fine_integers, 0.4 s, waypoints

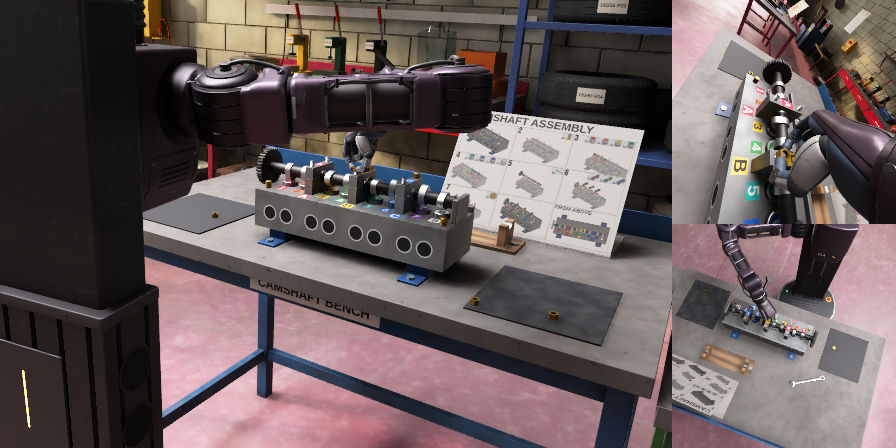R 460 -212 164, 0 0 -100, 63 78 0, 4, tips 15 27 91, 15 49 92, 5 38 53, -8 36 47, -18 35 43. Base. Camera -676 -611 445, 89 34 -31, 37 -93 5
46042,-21209,16434,-10429,-29631,34,404,1470,2661,9055,1512,4883,9175,535,3766,5314,-804,3562,4713,-1820,3457,4276,0,0,0

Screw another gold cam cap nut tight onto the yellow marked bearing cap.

45984,-21390,16390,-20508,-23747,22,0,1568,3783,8539,1771,3723,8524,536,3770,5309,-855,3616,4708,-1820,3555,4277,13,-21,-9
